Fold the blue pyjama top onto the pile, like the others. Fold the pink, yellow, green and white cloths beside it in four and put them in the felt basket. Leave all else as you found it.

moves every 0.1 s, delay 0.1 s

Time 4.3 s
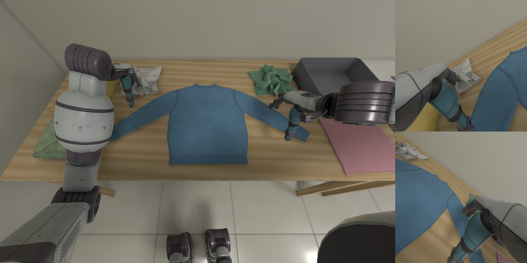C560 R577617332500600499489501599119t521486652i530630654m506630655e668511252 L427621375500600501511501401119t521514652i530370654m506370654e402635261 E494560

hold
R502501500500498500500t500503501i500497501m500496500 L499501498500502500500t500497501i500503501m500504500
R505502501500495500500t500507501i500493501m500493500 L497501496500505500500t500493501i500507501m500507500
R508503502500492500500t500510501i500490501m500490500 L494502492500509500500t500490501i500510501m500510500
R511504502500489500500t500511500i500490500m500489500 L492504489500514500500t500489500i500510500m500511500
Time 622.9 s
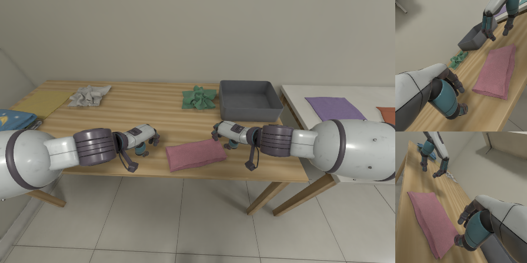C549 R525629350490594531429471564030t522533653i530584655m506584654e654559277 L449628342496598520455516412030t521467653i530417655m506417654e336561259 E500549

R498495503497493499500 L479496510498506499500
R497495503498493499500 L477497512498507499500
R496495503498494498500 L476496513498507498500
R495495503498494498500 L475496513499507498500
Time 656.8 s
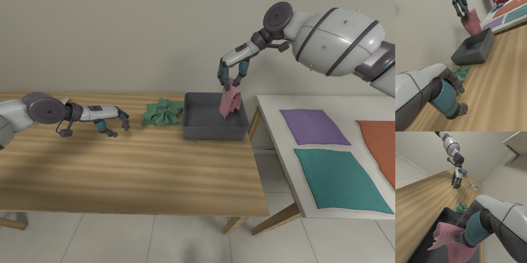C549 R531586393494600500400494501007t520537654i532563655m506565656e629546310 L413623362506599513430513430030t521467653i530417655m506417654e330547245 E500549

R503503531500500501500
R503504532500500501500e480501515
R504506530501500501500e482500513
R505507527501500501500e483502511
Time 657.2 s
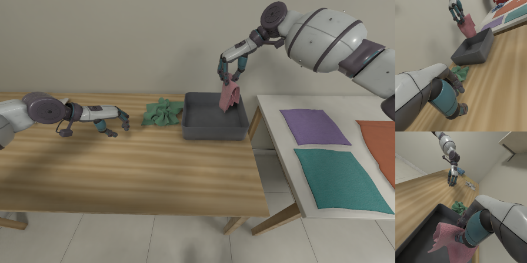C549 R532588405493600499400493500007t520537654i532563655m505565656e622547315 L413623361506599513430513430030t521467653i530417655m506417654e330547245 E500549

R505508524501500502500e484504510
R506509520m501487493
R507510517501500501500
R507513514501500502500
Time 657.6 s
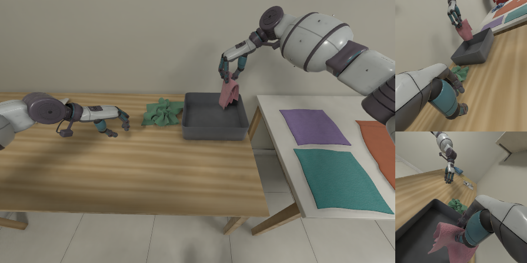C549 R534592415490600500400490500006t520538654i532563655m505565656e615549320 L413623362506599513430513430030t521467653i530417655m506417654e330547245 E500549

R507517512500500502500
R508523510500500502500
R508528510501500503500
R509530508501501503500e498513500
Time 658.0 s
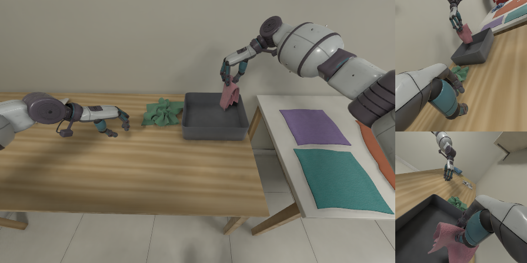C549 R537600420487599500401487499006t520538654i532564655m505565656e611553322 L413623362506599513430513430030t521467653i530417655m506417654e330547245 E500549

R511528506500501502500
R514521504500500502500
R516516502
R522512501
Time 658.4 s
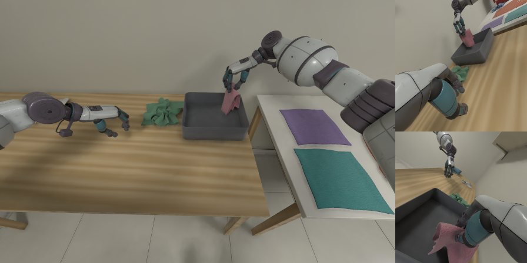C549 R542610422483599500401483500006t520538654i532564655m505566656e609558321 L413623362506599513430513430030t521467653i530417655m506417654e330547245 E500549

R525509500
R523506499
R518503499
R510501500
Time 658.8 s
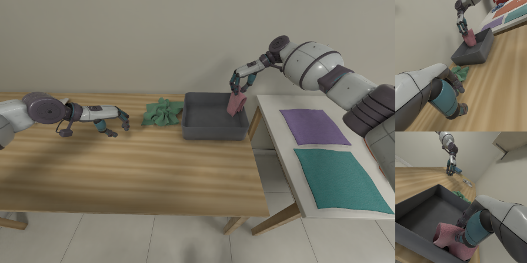C549 R551614422483599500401483500006t520538654i532564655m505566656e611561320 L413623362506599513430513430030t521467653i530417655m506417654e330547245 E500549

hold
hold
hold
hold
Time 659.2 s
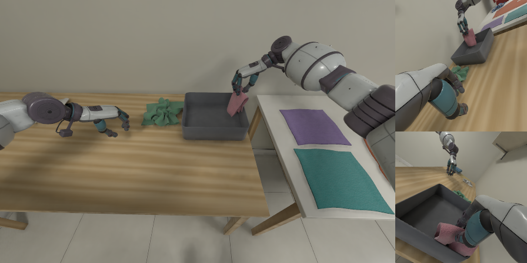C549 R553614423483599500401483500006t520538654i532564655m505566656e612561319 L413623362506599513430513430030t521467653i530417655m506417654e330547245 E500549

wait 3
R499500500500500499500
R499500500500500498500
R498499500500500496500
R498499500500500495500
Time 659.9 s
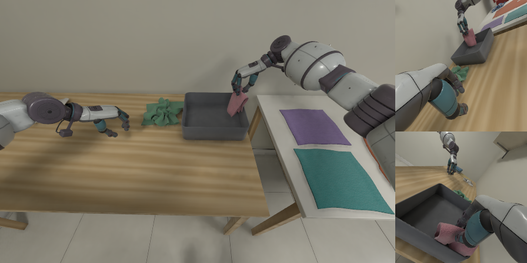C549 R553614422485599500401485500006t520538654i532564655m505566656e612560319 L413623362506599513430513430030t521467653i530417655m506417654e330547245 E500549

R497499500500500494500e500490501
R497500500500500493500
R496499500500500493500
R496500500500500494500
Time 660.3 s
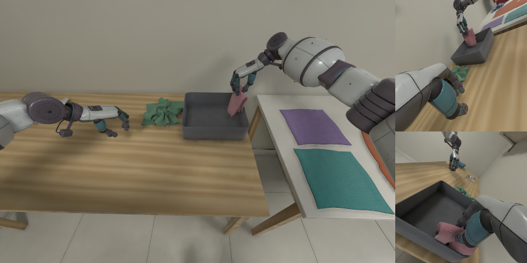C549 R552614422494600500400494500006t520538654i532563655m505565656e611557321 L413623362506599513430513430030t521467653i530417655m506417654e330547245 E500549

R496499500500500494500
R495500500500500493500
R494500500500500493500
R495500500500500494500i497480491
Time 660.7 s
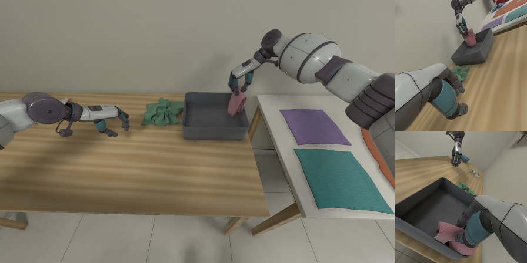C549 R551614422503600500400503500006t520537654i532563655m505565656e610554322 L413623362506599513430513430030t521467653i530417655m506417654e330547245 E500549

R494499500500501494500
R494500500500500493500
R493501500500500493500i500479491
R493503500500500494500
